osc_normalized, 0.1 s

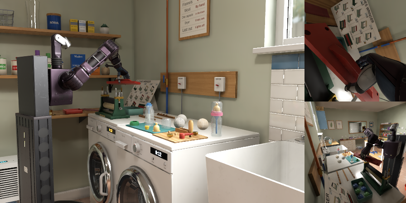R 536 -59 1105, -17 -27 -95, 98 6 -19, 52, tips 12 7 105, 19 72 105, 4 72 105, -10 72 102, -23 66 92. Base. Camera -806 -1668 1157, 71 69 -9, 70 -72 0

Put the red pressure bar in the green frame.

[-0.062, 0.113, -0.011, 0.004, -0.068, -0.110, 0.06, 0.000, 0.000, 0.000, 0.000, 0.000, 0.000, 0.000, 0.000, 0.000, 0.000, 0.000, 0.000, 0.000, 0.000, 0.000, 0.000, 0.000, 0.000]
